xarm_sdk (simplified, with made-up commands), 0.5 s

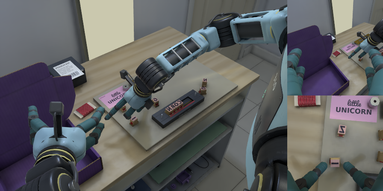R 485 -123 75, 39 -12 -91, -30 -95 0, 112, tips 19 -89 118, 19 89 118, -19 23 131, -19 -23 131. L 466 165 319, 54 -77 -34, -83 -54 -12, 112, tips 19 66 131, 19 -66 131, -19 -66 131, -19 66 131. Base. Camera 172 415 720, 32 -65 -68, -89 -45 1
right.set_servo_cartesian([485.0, -122.6, 75.3, 179.9, -24.1, -17.6])
right.set_gripper_position(850)
right.move_thumb(18.6, -89.1, 117.8)
right.move_index(18.6, 88.8, 118.0)
right.move_middle(-18.6, 22.8, 131.0)
right.move_ring(-18.6, -22.7, 131.2)
left.set_servo_cartesian([465.9, 165.4, 318.9, -160.2, -68.8, -75.8])
left.set_gripper_position(850)
left.move_thumb(18.6, 66.1, 131.0)
left.move_index(18.6, -66.1, 131.0)
left.move_middle(-18.6, -66.1, 131.0)
left.move_ring(-18.6, 66.2, 131.0)
base.move(0.0, 0.0, 0.0)

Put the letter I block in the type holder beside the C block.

right.set_servo_cartesian([485.3, -121.5, 46.9, 179.9, -24.1, -17.5])
right.move_thumb(18.6, -88.5, 117.7)
right.move_index(18.6, 88.3, 118.0)
right.move_middle(-18.6, 23.0, 131.2)
left.set_servo_cartesian([466.1, 165.7, 318.8, -160.2, -68.8, -75.8])
base.move(-0.2, -0.2, 0.0)
